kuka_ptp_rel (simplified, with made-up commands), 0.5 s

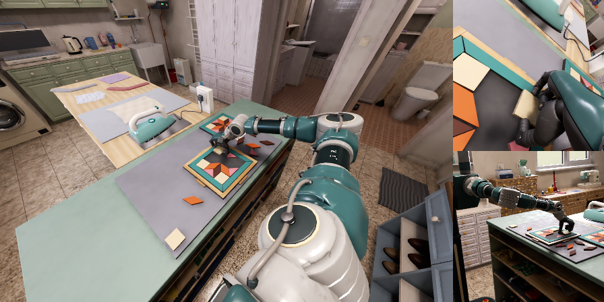R joints 49 86 -67 94 81 -36 10, 506 -461 29, -1 2 -100, 100 3 -1, 27, tips 16 18 107, 16 76 108, 6 45 63, -10 42 57, -22 41 51. Torso joints 729. Base. Head -48 44. Camera 107 -68 574, 48 -53 -70, -75 -66 0

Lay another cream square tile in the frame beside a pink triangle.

PTP_REL {A1 0.24, A2 0.83, A3 0.49, A4 -0.88, A5 2.32, A6 -0.56, A7 -2.14}
GRIP(32.6)
SET_thumb({thumb_x -1.3, thumb_y -10.0, thumb_z 3.6})
SET_index({index_x -2.1, index_y 10.6, index_z 4.1})
SET_middle({middle_x 0.0, middle_y 0.0, middle_z 1.1})
SET_ring({ring_x 0.4, ring_y -0.2, ring_z 0.6})
